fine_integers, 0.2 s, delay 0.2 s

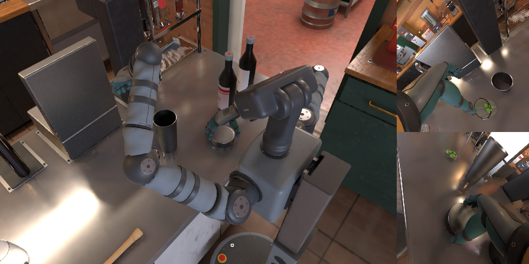R 322 -136 948, -6 6 -100, 71 71 0, 96, tips 15 -8 123, 21 106 123, 4 108 123, -12 110 120, -28 107 100. L 453 128 1278, 0 0 -100, -100 0 0, 96, tips 15 12 123, 21 -106 124, 4 -106 125, -13 -107 122, -28 -104 102. Camera -137 511 1888, 44 -48 -76, -76 -65 -3
32246,-13634,94787,-11760,-28320,-464,9600,1496,-762,12339,2083,10554,12347,395,10824,12318,-1245,11013,11991,-2808,10734,9992,45286,12830,127827,22208,-22189,-22,9600,1504,1199,12308,2110,-10565,12424,397,-10618,12530,-1254,-10691,12154,-2814,-10437,10222

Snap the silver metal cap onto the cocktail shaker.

32259,-13630,94815,-11760,-28327,-465,7644,1492,-278,12437,2085,9711,12519,397,9526,12494,-1240,9409,12176,-2813,9728,10586,45275,12842,127836,22208,-22189,-3,9600,1504,1199,12309,2110,-10565,12424,397,-10618,12530,-1254,-10691,12154,-2814,-10437,10222
